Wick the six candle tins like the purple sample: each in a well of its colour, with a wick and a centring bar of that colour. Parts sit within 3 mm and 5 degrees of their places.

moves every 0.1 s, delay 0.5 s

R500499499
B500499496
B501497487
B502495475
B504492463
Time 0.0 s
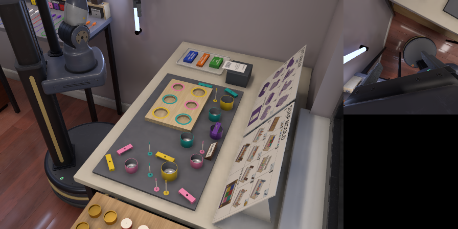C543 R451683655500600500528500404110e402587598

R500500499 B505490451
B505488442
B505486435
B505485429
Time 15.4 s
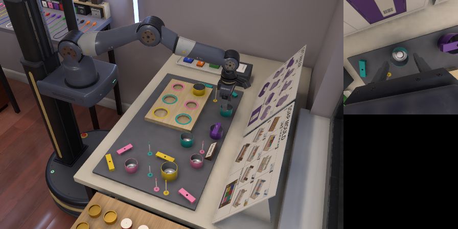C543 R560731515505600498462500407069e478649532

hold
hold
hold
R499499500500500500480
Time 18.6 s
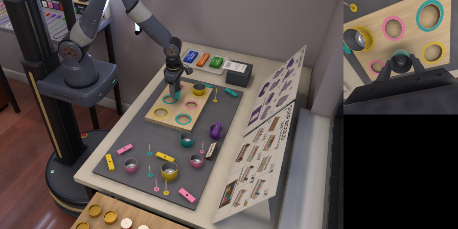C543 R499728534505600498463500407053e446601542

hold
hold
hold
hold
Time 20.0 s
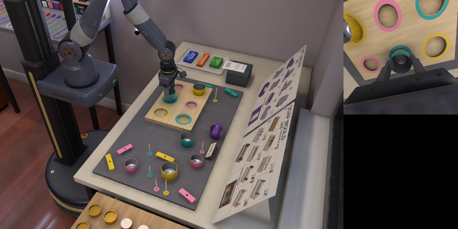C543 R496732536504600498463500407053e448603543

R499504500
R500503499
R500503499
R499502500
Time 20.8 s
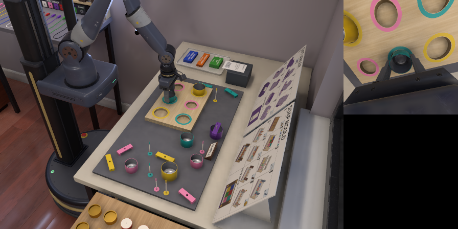C543 R496736535504600498463500407053e450605542

hold
R499499500500500500500
hold
hold
hold
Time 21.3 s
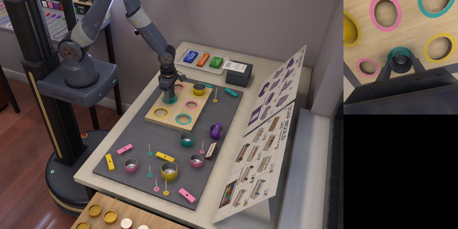C543 R496737536504600498463500407053e451605542

R499488499
R500476498500500500504
R501471493
R503474484
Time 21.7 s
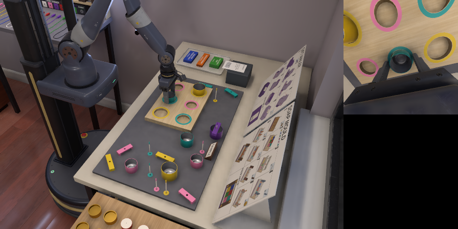C543 R496736536505600498463500407066e451605542

R507480470
R511485458500500501500
R512491452
R512495451501500501500
R512498450
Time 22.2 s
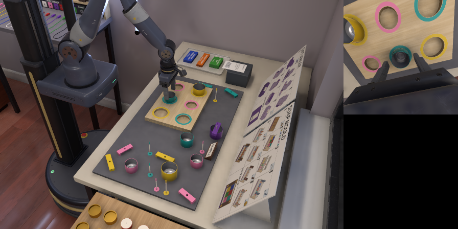C543 R497727534505600498463500407070e444600541

R513499450500500501500
R512501450
R512502451500500501500
R512504452
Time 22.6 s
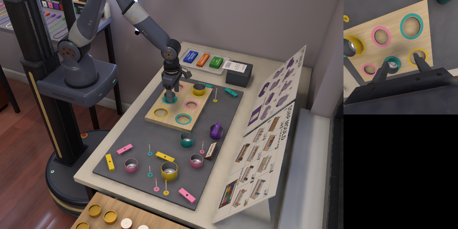C543 R502721516504600499463500407070e445602532

R512507452500500501500
R511510456
R510513463
R506515475
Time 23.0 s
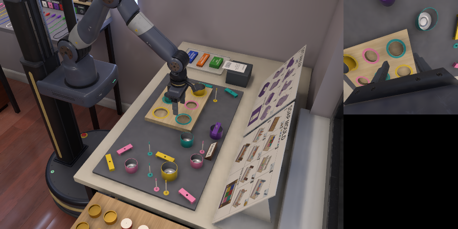C543 R507721496502600500463501407070e448607524

R503515486
R501509495
hold
hold
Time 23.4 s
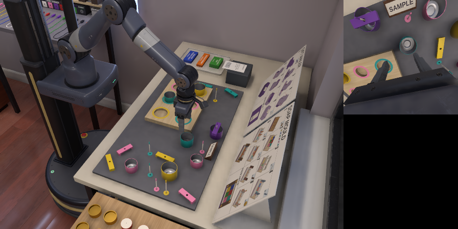C543 R513725474501600501463501407070e454620510

R499499501500500501500
hold
hold
R497506501
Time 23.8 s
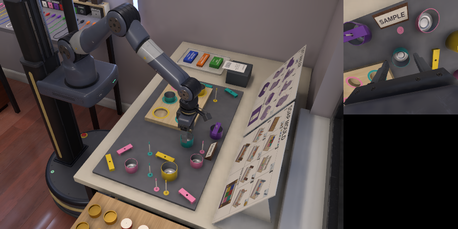C543 R515731468501600500463501407070e456624507

R496513502
R497516502
R498514501
R499510500
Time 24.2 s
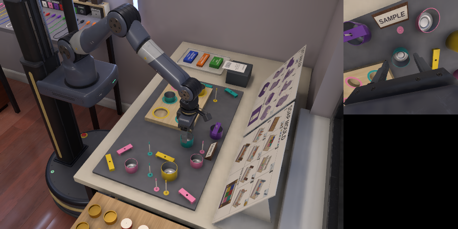C543 R515731468500600500463500407070e456625507

R499506500
hold
hold
R500499500500500499480
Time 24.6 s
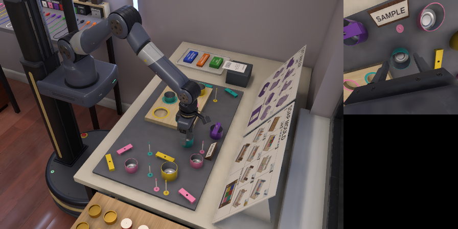C543 R514735469500600500463500407070e457627507

hold
R499499500
hold
hold
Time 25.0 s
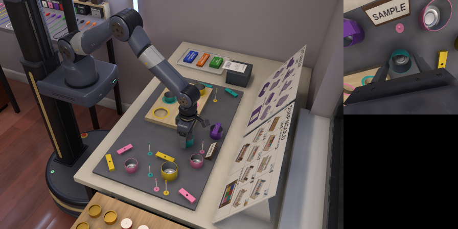C543 R514739469500600500463500407070e458628506

hold
R499487502
R499474506
R498469518
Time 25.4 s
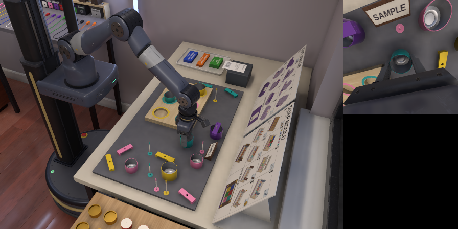C543 R514739469501600500463500407053e458628506

R497474532
R496480544
R496488550
R496499549
R497507544
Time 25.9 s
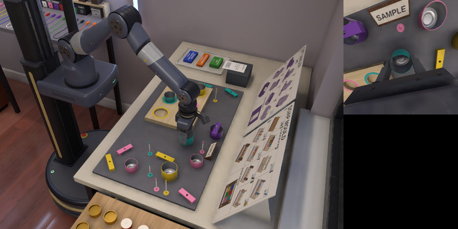C543 R514732471501600500463500407053e456622510

R497513529
R498516515
R498511504
R499504501
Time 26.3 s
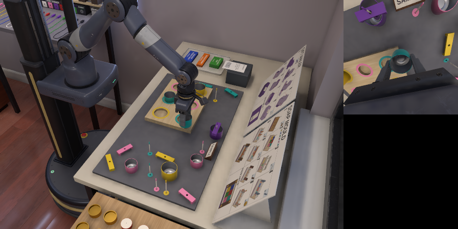C543 R512725490501600500463500407053e453613521

hold
hold
hold
hold
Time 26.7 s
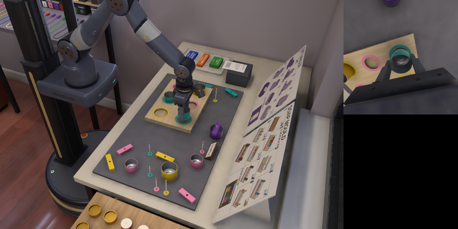C543 R511731501500600500463500407053e455613524

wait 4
R499500500
R499502500
R498503500
R498504500
R499504500
R500504500
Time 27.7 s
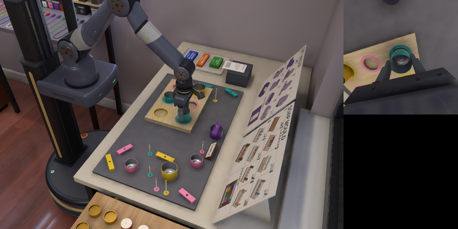C543 R511731501501600500463500407053e455613524

R500504500
R499504500
R499504500
R499504500
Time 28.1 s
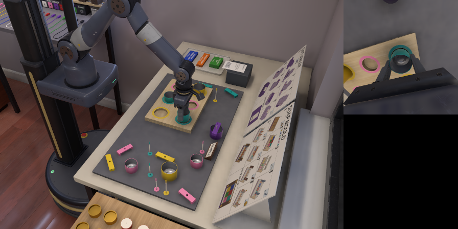C543 R511733501500600500463500407053e456614524

R499503500
hold
R499500500
R499500500
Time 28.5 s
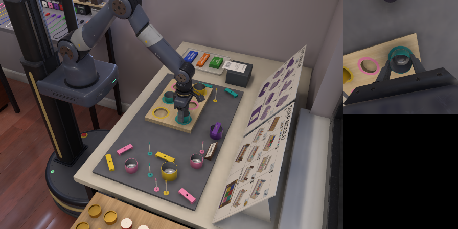C543 R511736501500600500463500407053e457616523

hold
hold
R499499500500500500513
hold
hold
